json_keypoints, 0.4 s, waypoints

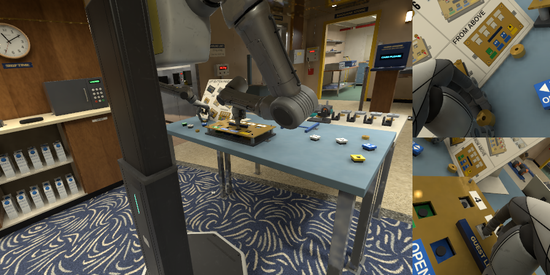R 418 28 905, 0 0 -100, 83 55 0, 54, tips 11 3 134, 16 100 135, 7 47 80, -11 44 71. L 496 388 866, 0 0 -100, -87 50 0, 17, tips 16 -32 133, 26 -66 135, 7 -66 135, -11 -46 60. Base. Camera -352 -622 1196, 61 72 -33, 74 -66 -9
{"right": {"points": [417.6, 28.4, 1024.7, 387.0, 8.1, 904.6, 448.7, 48.8, 904.8], "thumb": [10.9, 3.4, 133.9], "index": [15.6, 100.3, 134.7], "middle": [7.1, 46.8, 79.9], "ring": [-10.7, 43.6, 71.2]}, "left": {"points": [496.5, 387.9, 986.1, 480.2, 397.3, 866.2, 512.6, 378.7, 866.1], "thumb": [15.6, -32.0, 133.4], "index": [25.7, -65.5, 134.5], "middle": [6.8, -65.5, 134.7], "ring": [-11.1, -46.4, 59.9]}, "base": [0.0, 0.0, 0.000]}

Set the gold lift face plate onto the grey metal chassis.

{"right": {"points": [418.6, 30.1, 1057.5, 387.6, 9.4, 937.6, 449.0, 50.1, 937.3], "thumb": [10.6, 3.6, 133.9], "index": [16.1, 99.3, 135.1], "middle": [7.1, 47.5, 79.2], "ring": [-10.7, 43.2, 70.6]}, "left": {"points": [496.7, 388.1, 986.2, 486.8, 393.9, 866.2, 506.3, 382.7, 866.1], "thumb": [9.5, -50.9, 126.7], "index": [23.7, -54.6, 130.5], "middle": [7.2, -58.7, 132.1], "ring": [-11.0, -46.4, 59.9]}, "base": [0.1, 0.2, 0.000]}
